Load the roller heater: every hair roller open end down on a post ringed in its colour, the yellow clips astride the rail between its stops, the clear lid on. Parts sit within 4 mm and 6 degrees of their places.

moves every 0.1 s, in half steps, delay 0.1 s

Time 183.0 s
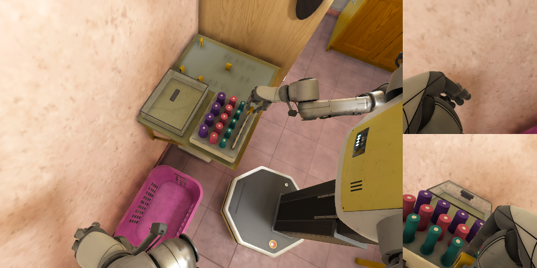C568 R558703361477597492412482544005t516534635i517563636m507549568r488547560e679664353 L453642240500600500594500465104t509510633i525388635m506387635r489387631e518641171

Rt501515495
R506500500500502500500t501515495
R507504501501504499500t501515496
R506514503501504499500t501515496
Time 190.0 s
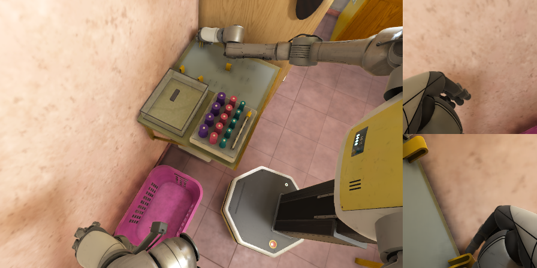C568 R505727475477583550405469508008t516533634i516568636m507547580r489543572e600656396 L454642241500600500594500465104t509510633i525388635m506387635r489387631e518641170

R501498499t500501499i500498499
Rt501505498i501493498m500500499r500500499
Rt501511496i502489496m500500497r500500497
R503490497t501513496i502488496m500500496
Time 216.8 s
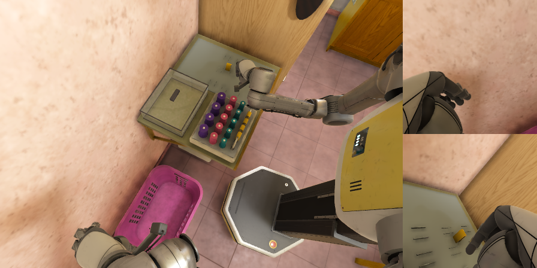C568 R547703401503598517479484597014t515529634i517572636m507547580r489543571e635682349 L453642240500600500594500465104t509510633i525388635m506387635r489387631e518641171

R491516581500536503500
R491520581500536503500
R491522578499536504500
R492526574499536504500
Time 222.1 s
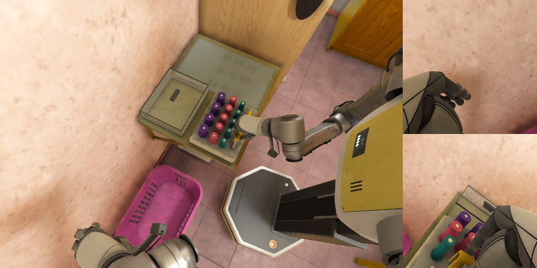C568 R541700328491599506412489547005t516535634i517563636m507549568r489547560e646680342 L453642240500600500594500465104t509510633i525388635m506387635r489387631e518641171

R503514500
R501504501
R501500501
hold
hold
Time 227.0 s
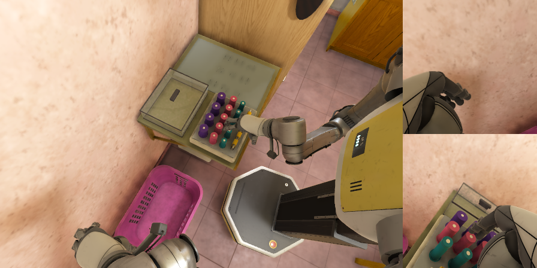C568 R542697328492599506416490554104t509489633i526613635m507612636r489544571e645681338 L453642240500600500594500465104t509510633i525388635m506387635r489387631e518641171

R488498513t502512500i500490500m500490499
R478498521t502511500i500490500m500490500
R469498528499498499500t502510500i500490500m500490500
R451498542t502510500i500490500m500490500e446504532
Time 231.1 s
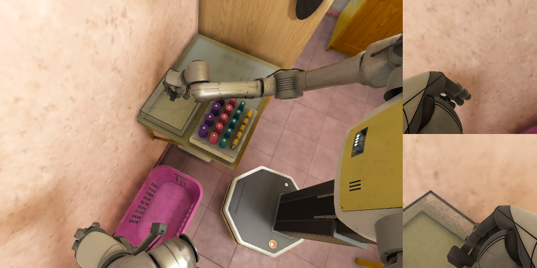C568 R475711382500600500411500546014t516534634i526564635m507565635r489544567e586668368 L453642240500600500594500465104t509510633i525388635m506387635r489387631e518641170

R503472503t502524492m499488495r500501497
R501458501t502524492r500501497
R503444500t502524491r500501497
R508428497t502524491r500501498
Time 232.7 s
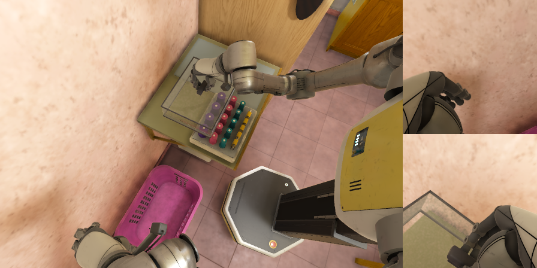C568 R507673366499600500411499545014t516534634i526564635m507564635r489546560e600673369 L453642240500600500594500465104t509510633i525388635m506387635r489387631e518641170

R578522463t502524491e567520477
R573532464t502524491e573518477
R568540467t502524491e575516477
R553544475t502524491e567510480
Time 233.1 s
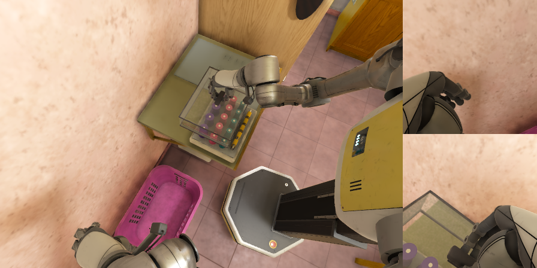C568 R523678358499600500411499545014t516534634i526564635m507564635r489546560e616677364 L453642240500600500594500465104t509510633i525388635m506387635r489387631e518641171

R537546483t502524491e556506483
R522542491t502524491e542502490
R511536494t502524491e528500493
R504528498t502524491e517500496
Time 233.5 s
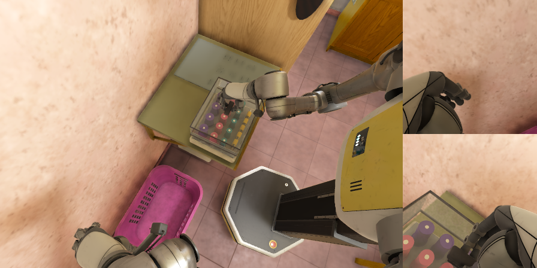C568 R531688353500600500411500545014t516534634i526564635m507564635r489546560e629679361 L454642240500600500594500465104t509510633i525388635m506387635r489387631e518641171

R504522501t502524491e513502498
R504516501t502524491e508500500
R503510500t502524491
R503504500t502524491
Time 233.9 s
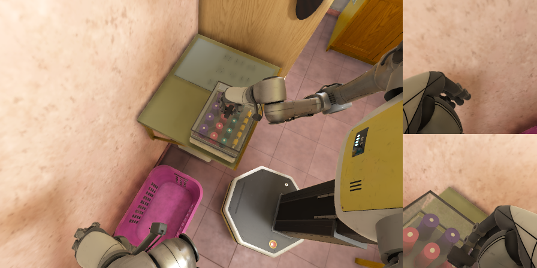C568 R532694353500600500411500545014t516534634i526564635m507564635r489546560e633679360 L453642240500600500594500465104t509510633i525388635m506387635r489387631e518641171

Rt502524491
R501498501t502524491
Rt502524491
Rt502524491
R503502500501502501500t502524491
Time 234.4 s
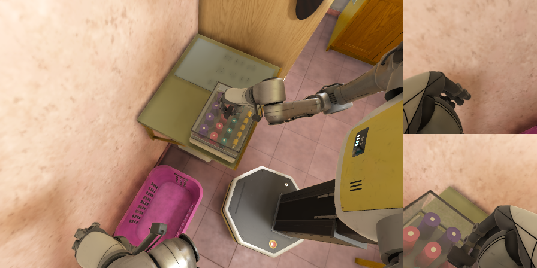C568 R532695353500600500411500545014t516534634i526564635m507564635r489546560e633679360 L453642240500600500594500465104t509510633i525388635m506387635r489387631e518641171

R503508500t502524491
R503508500501500501500t502524491
R501508501t502524491
R501508501t502524491
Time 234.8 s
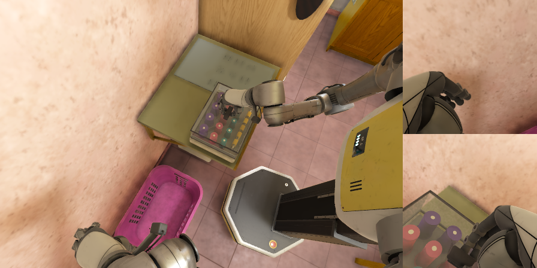C568 R532697353499600501411499545014t516534634i526564635m507564635r489546560e634679359 L453642240500600500594500465104t509510633i525388635m506387635r489387631e518641171

R503510500t502524491
R503508500t502524491
R503506500t502524491
R501504501t502524491
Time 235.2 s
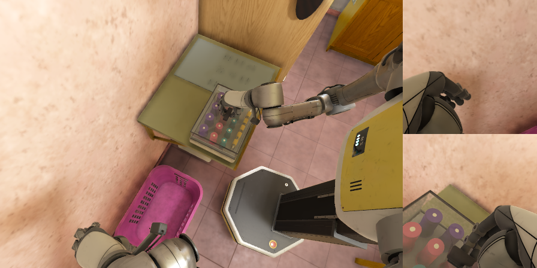C568 R532699353499600501411499545014t516534634i526564635m507564635r489546560e635679359 L453642240500600500594500465104t509510633i525388635m506387635r489387631e518641171

R501502501t502524491
Rt502524491
Rt502524491
Rt502524491
Rt502524491
R503500500t501518494i498491497m499491496
R503502500t500506499i499497499m500497499
Rt500499500i500501500m500501500
hold
R503502503i500501500m500501500
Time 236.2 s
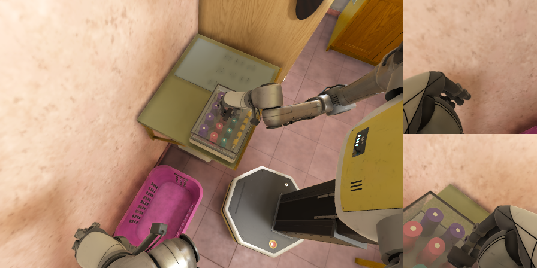C568 R532700353499600501411499545016t516533634i526565635m507565636r489546560e636679359 L453642240500600500594500465104t509510633i525388635m506387635r489387631e518641171

Rt500500499i500501500m500501500
R501498501t500498500i500503500m500503500
R501490501t499494500i500507500m500508500r500499503
R503482500t498491500i500510500m500510500r500498506
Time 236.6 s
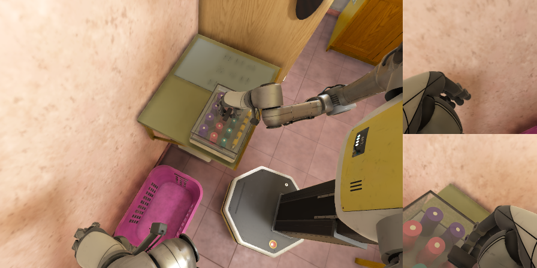C568 R532700353499600501411499545020t515531634i526567635m507567636r489546560e636679359 L453642240500600500594500465104t509510633i525388635m506387635r489387631e518641171

R503472503t498490500i500511500m500511500r500497507
R502460507t499491500i500510500m500509500r500499506
R498452517t499495500r500500505
R496448531t500498500r500500503
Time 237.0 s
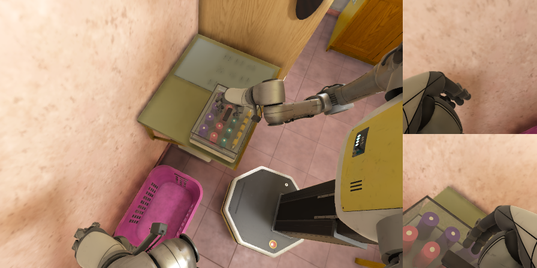C568 R531694354499600501411499545044t514520634i526580635m507580636r489543568e633679359 L453642240500600500594500465104t509510633i525388635m506387635r489387631e518641171

R494450551e468488544
R492456568r500500501
R491468575
R490480573
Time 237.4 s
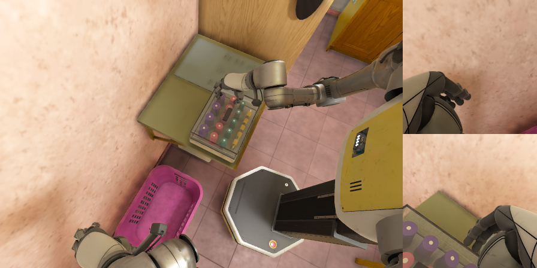C568 R530684364499600501411499545049t513518634i526583635m507583636r489543571e628677368 L453642240500600500594500465104t509510633i525388635m506387635r489387631e518641171

R493490558
R495494538
R499496518
R502498504
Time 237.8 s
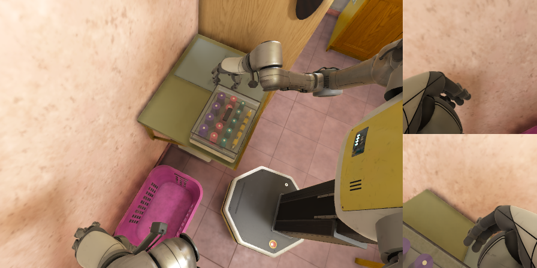C568 R527681377500600500411499545049t513518634i526583635m507583636r489544571e626674375 L453642240500600500594500465104t509510633i525388635m506387635r489387631e518641171

hold
hold
hold
hold
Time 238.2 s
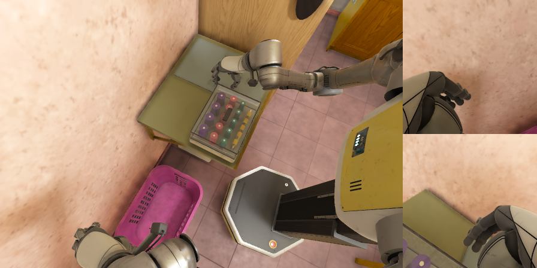C568 R527681378499600501411499545049t513518634i526583635m507583636r489544571e627673375 L453642240500600500594500465104t509510633i525388635m506387635r489387631e518641171

hold
hold
hold
hold
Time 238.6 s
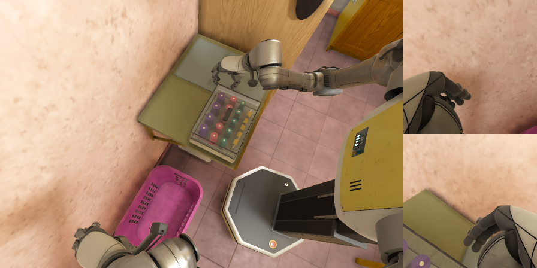C568 R527681378499600501411499545049t513518634i526583635m507583636r489544571e627673375 L453642240500600500594500465104t509510633i525388635m506387635r489387631e518641171

done
